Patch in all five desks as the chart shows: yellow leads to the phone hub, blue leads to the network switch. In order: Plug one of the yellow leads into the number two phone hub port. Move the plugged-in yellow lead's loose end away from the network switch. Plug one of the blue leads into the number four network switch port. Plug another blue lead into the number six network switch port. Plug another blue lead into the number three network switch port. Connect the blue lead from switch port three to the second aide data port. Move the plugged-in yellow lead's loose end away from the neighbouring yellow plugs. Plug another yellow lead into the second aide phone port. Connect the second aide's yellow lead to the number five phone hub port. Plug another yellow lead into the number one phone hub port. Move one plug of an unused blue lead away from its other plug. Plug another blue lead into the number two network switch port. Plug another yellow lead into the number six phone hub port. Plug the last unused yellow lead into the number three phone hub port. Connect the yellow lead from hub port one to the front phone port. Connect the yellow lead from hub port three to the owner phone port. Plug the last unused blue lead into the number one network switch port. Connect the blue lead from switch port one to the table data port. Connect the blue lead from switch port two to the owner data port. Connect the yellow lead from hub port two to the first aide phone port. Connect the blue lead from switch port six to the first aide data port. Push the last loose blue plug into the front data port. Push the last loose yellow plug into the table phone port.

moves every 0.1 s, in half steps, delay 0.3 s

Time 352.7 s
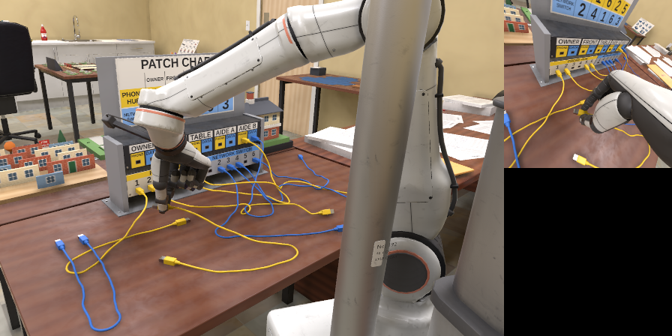C520 R455596463481598508542501591001t519549677i523577679m509564589r485561580l469559572e547496392

R516508576502544499500
R507518572502534500500
R499522555500520500500
R494522533
R492516515
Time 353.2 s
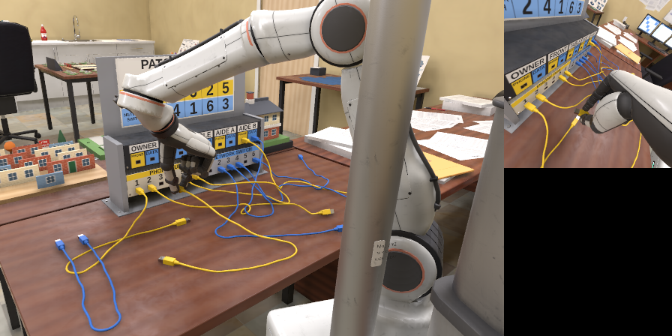C520 R459596481486598514573501568000t519549676i523577678m509565589r485561580l469559572e533502402

hold
R500498500502500500500t509537485i507464482r500500499
Rt508530490i505471487m500500498r500501498l500501499
R502498499t507522493i504478491m500500497r500501497l500501498
Rt506519494i503480492m500500498r500501498l500500499
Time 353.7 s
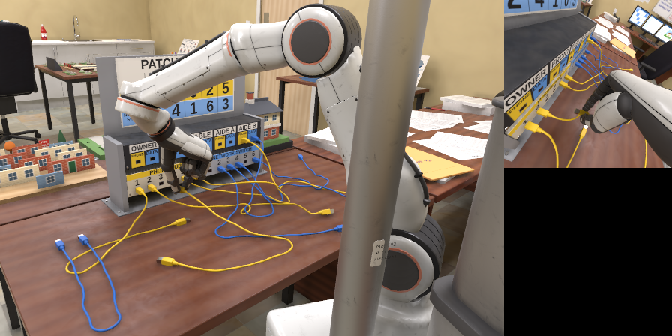C520 R457600487487598515577500564000t519549676i523577678m509565589r485561580l469559572e528505406

Rm500500501
Rr500500501l501499501
hold
hold
hold
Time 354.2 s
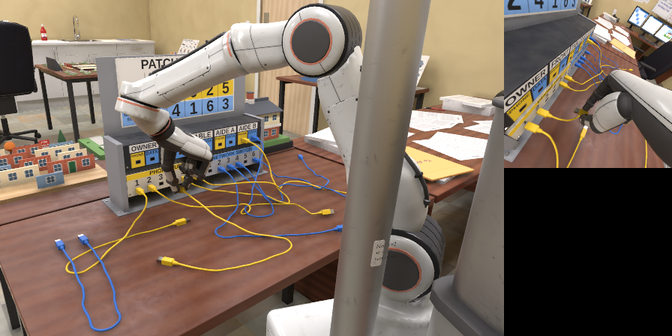C520 R457600487487598515577500564002t521548677i523578678m509565588r486562578l468560571e529504406

R491506512502504500500t504518495i503481493l501500501
R479512526503508503500t504516496i503483494
R470518536503514505500t504515496i503484494
R468518539505516505500t504517495i503483493
R470514536505512503500t503519494i503481492
R476506529503506503500t503521494i503479492
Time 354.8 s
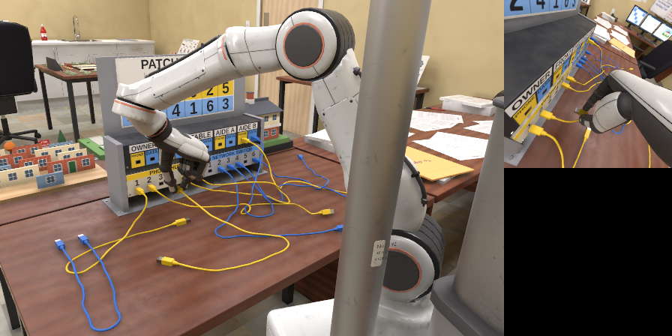C520 R454602491487598517580500560002t521547677i523577679m509565588r486562579l469559572e523508409

R485500521t504523493i504478491m500499500
R492498515501500502500t504525492i504476490
Rt504522493i504477491
R500498500t503515496i503485495
Rt503512497i502488496
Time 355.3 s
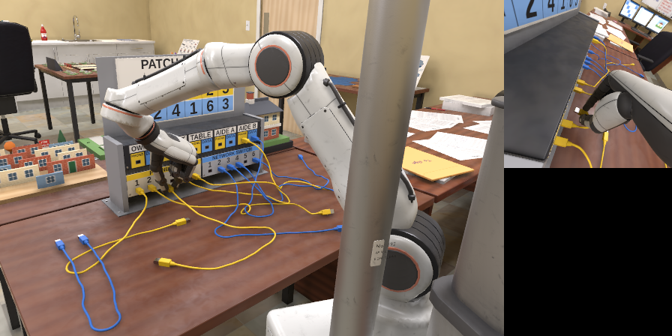C520 R447605500486597520584501554002t521548677i523577678m509564589r486562579l469559572e516515415

hold
hold
Rt502512497
hold
hold
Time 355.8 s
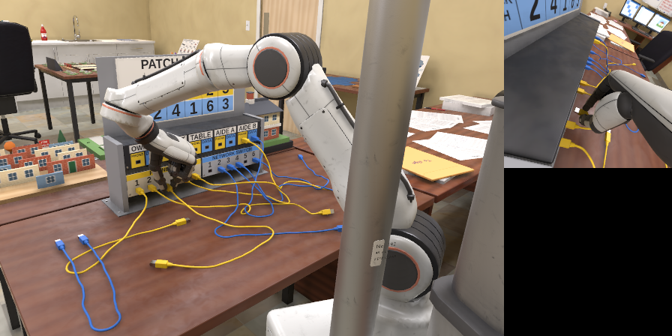C520 R447605500486597521584501554002t521547677i523578679m509564589r486562579l469559572e516515415

hold
R497498505500494500500
R491498510500488500500
R491500510500490500500
R494498507
